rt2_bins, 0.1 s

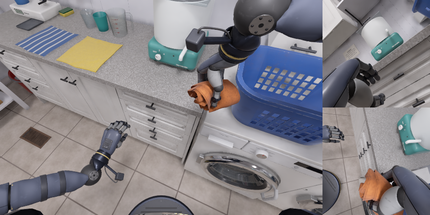R 387 -131 403, -40 -14 -91, 85 31 -42, 20, tips 15 28 124, 21 63 126, 4 63 125, -13 58 122, -28 59 109. L 454 159 92, 73 -30 -62, -58 23 -78, 30, tips 15 -24 124, 21 -70 125, 4 -70 125, -12 -70 122, -28 -72 109. Base. Head 0 54. Camera 123 0 728, 59 0 -81, 0 -100 0

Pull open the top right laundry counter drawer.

0 128 128 128 128 128 128 208 128 128 128 128 128 128 128 128 128 128 128 128 128 128 128 143 119 124 126 123 127 175 128 128 128 128 128 128 128 128 128 128 128 128 128 128 128 128 128 128 128 128
